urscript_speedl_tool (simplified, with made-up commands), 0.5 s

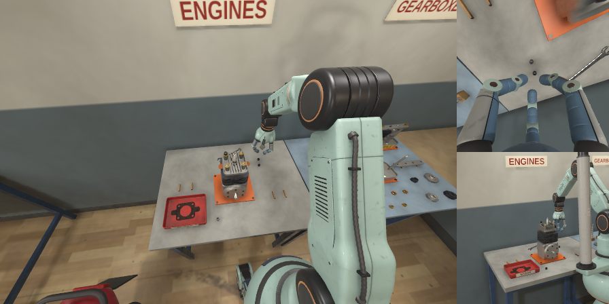R 173 597 515, 1 100 -1, -67 1 75, 24, tips 0 -18 146, 16 12 147, -19 10 147. Base. Head -8 50. Camera 744, 0 77 64, 100 0 0

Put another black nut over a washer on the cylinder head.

speedl(in_tool([-0.012, -0.001, 0.170, -0.01, 0.00, -0.34]), a=5)
rq_move(212)
set_thumb([0.000, 0.000, 0.000])
set_index([0.000, 0.000, 0.000])
set_middle([0.000, 0.000, 0.000])
set_base([0.000, 0.000, 0.000])
set_head([0.00, 0.00])
